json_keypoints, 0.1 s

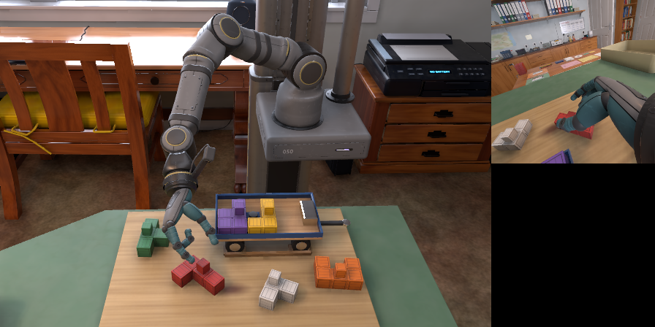R 608 -277 946, 59 59 -55, 70 -71 0, 29, tips 13 11 105, 13 68 106, 5 37 62. Camera 1154 -256 1519, -81 8 -58, 8 100 2
{"arm": {"points": [537.0, -347.7, 1012.5, 590.8, -259.7, 946.5, 625.1, -294.5, 946.2], "thumb": [12.8, 10.7, 104.8], "index": [12.7, 67.6, 105.5], "middle": [4.8, 36.9, 62.0]}}

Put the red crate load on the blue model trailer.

{"arm": {"points": [537.4, -348.6, 1007.6, 594.1, -262.0, 942.1, 627.5, -297.7, 942.2], "index": [12.6, 67.6, 105.5], "middle": [4.8, 36.1, 61.6]}}
